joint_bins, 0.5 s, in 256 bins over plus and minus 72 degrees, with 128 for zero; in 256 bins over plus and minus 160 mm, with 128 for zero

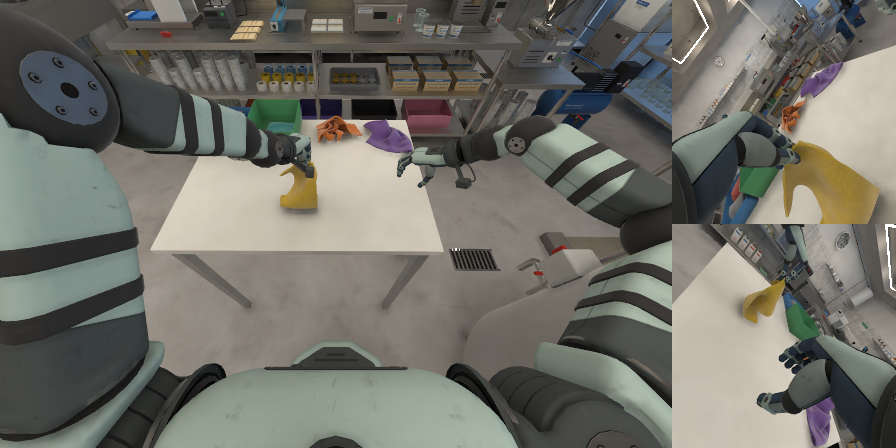R joints 105 53 76 85 42 -26 -102, 579 -209 964, 9 15 -98, 52 84 18, 50, tips 13 8 104, 18 70 105, 3 71 105, -11 71 102. L joints 142 -1 13 102 -1 11 -11, 613 80 995, 26 -8 -96, -91 30 -27, 0, tips 12 -32 106, 17 -43 106, 2 -43 108, -11 -38 102. Torso joints 692. Base. Head 0 56. Camera 126 -2 1413, 56 0 -83, 0 -100 0

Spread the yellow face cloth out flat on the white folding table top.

128 128 128 128 128 128 128 159 128 128 128 128 128 128 128 128 128 128 128 128 134 122 134 117 136 119 139 2 128 128 128 128 128 128 128 128 128 128 128 128 128 128 128 128 128 128
